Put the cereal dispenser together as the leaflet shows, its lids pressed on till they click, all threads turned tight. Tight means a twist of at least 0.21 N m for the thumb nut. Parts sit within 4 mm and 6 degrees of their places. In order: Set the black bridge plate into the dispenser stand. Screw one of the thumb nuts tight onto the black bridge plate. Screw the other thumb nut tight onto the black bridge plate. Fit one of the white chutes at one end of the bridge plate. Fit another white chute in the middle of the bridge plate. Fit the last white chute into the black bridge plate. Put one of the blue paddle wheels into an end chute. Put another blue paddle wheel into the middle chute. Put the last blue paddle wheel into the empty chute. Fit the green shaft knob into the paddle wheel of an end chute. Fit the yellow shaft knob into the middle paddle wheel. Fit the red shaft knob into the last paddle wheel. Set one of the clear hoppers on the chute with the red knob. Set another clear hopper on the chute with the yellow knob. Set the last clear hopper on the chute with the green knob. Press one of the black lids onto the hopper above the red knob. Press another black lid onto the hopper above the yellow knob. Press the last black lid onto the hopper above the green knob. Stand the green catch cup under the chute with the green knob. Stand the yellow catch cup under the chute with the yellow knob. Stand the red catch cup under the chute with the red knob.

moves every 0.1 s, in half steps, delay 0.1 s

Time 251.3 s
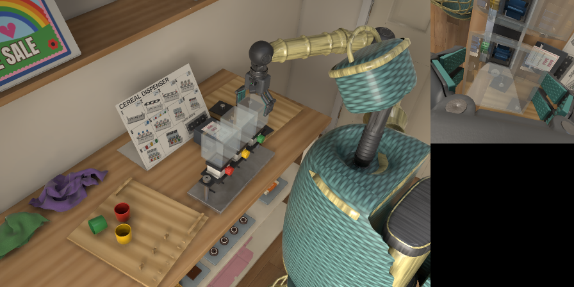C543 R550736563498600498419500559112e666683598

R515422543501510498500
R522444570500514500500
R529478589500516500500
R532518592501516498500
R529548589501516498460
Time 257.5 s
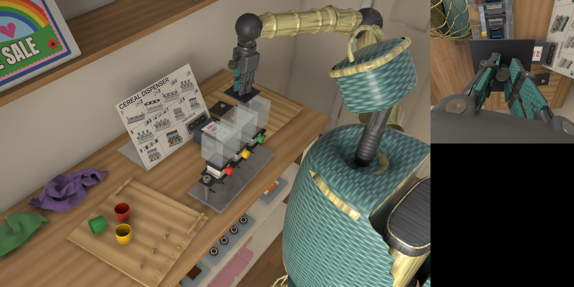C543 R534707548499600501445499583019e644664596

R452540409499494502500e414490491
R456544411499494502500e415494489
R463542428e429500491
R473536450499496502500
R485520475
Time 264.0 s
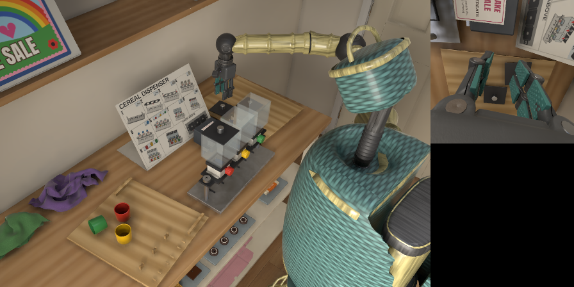C543 R522761620499600499438500578040e642693603

R501578578
R501580578
R501580573503500499500e477544502
R501566558
R500550542
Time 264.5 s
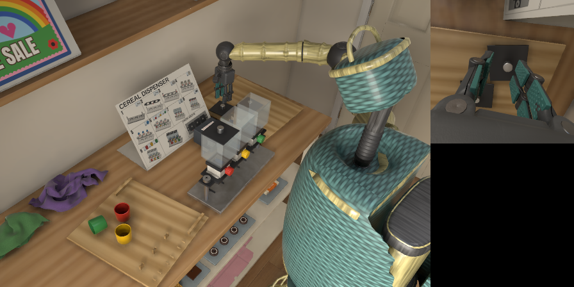C543 R523782641500600498437502578040e637703604

R499526522
hold
hold
hold
R500522500
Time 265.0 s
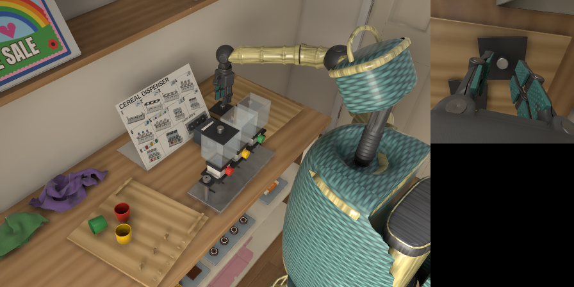C543 R523787645500600499437501578040e634706604

R500546500
R499554497
R498544499
R499524497
hold
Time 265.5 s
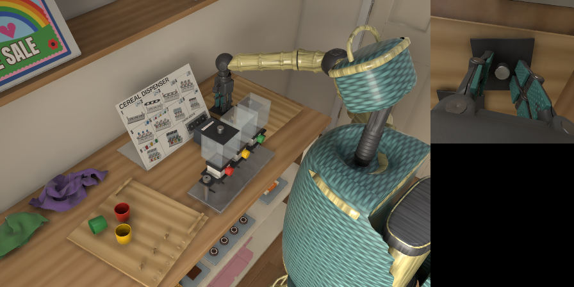C543 R523798645500600499437501577040e633710604

hold
R500500500500498500460
R500500500
hold
hold
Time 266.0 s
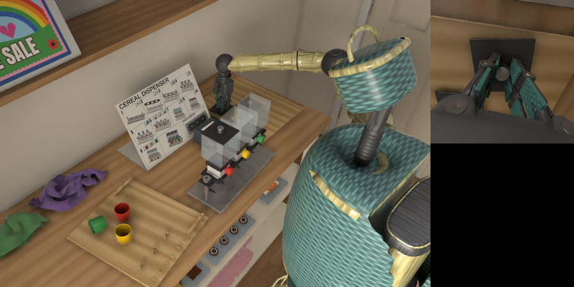C543 R523798645500600499436501577020e633711604

hold
hold
R499466497
R501432494
R501406485500502500500
R503396475
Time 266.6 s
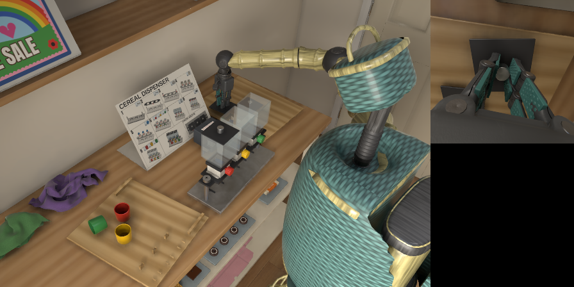C543 R523791645500600499436500577019e634707604

R505390467e525460498
R506394459
R508400451
R507402443
R508406435
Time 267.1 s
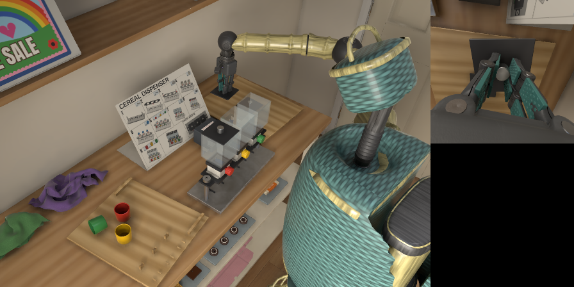C543 R525763635499600500437500578019e641696603

R511408430498502499500
R511414425
R512418424
R511422419e514472493
R510426412e514474493
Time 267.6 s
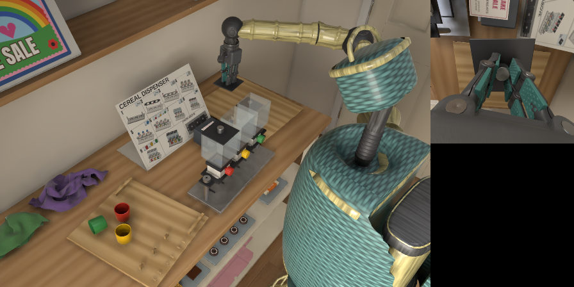C543 R527740617499600500438500578019e647685601

R513434407e510472493
R512438404499502497500e508470493
R514444400
R513448398
R514456396
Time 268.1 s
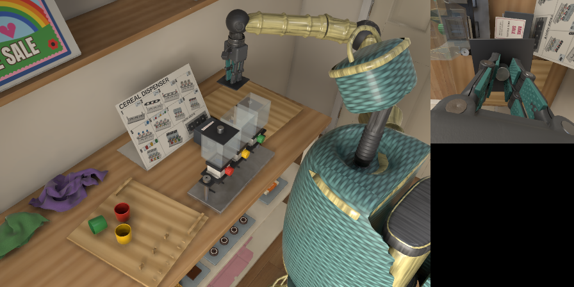C543 R531722592500600500438500579019e650677599

R515466392
R514476390e494480495
R515486388497502501500e489484495
R515500388e486484496
R514514394e479488497
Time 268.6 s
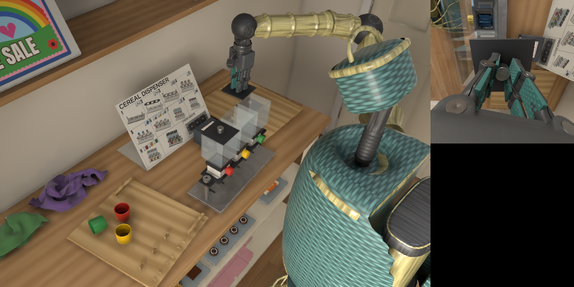C543 R534714563500600500439500579019e649670597

R511528419498500499500
R508536446
R503526475
hold
hold
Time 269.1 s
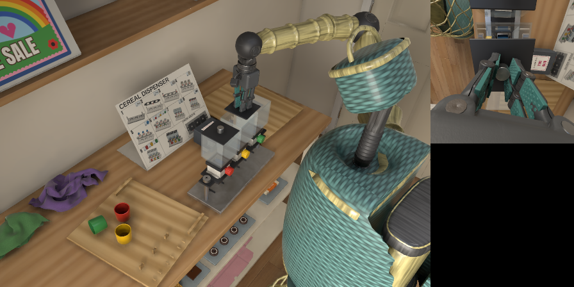C543 R537720545500600499439500579019e646669597

hold
R488504483502500501500
R479508470504502502500
R480514473504502502500
R486518482
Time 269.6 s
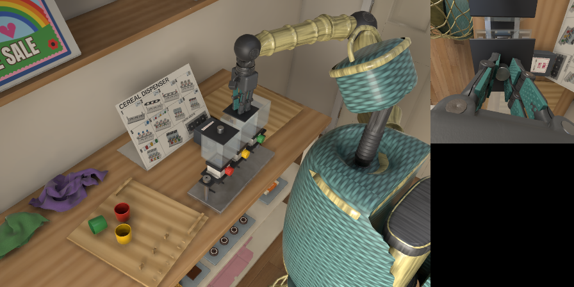C543 R535721542499600500440499580019e642668597

R496520494
R501518498
R498510499
hold
hold
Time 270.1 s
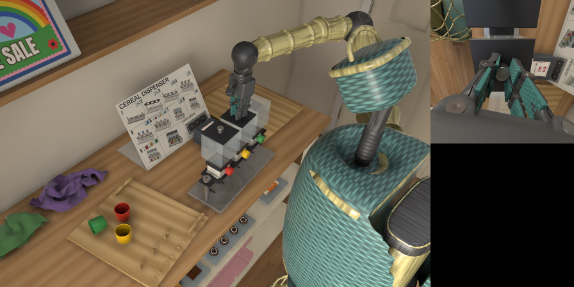C543 R533725540499600501440499580019e640669597

hold
R500512500
R499520497
R499526497
R498530499
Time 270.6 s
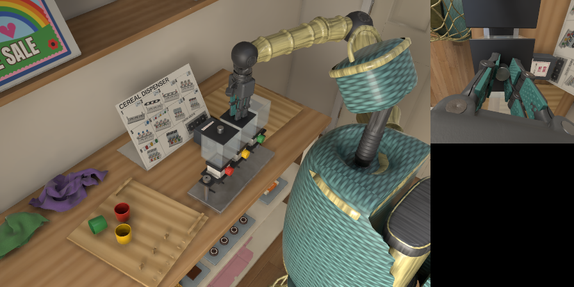C543 R533726540499600501440499580019e640669597

R498532499
hold
R499532497
hold
R499520497e497516505
R499506497
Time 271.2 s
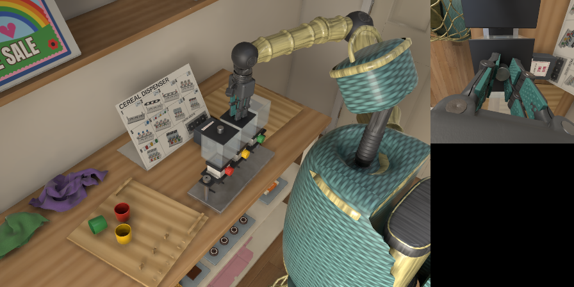C543 R533726540499600501440498580019e640669597

R499496497
R501488498
R501486498
hold
hold
